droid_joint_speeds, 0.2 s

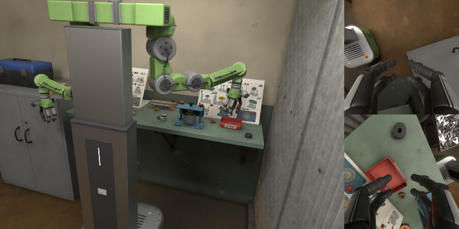R joints 48 2 75 27 132 134 -66, 406 -548 119, 1 3 -100, -86 51 1, 40, tips 19 -28 146, 18 28 146, -18 28 146, -18 -29 146. L joints 80 -18 52 66 136 125 -54, 146 571 -11, 0 0 -100, 34 94 0, 24, tips 19 20 146, 18 -20 147, -18 -20 147, -18 19 147. Torso joints 734. Base. Camera -989 -559 626, 89 25 -37, 28 -96 4

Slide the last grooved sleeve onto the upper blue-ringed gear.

[0.39, 0.35, -0.48, -0.09, 0.25, -0.43, -0.29, 0.69, 0.000, 0.000, 0.000, 0.000, 0.000, 0.000, 0.000, 0.000, 0.000, 0.000, 0.000, 0.000, 0.00, 0.00, 0.00, 0.00, 0.00, 0.00, 0.00, 0.81, 0.000, 0.000, 0.000, 0.000, 0.000, 0.000, 0.000, 0.000, 0.000, 0.000, 0.000, 0.000, 0.000, 0.000, 0.000, 0.00]
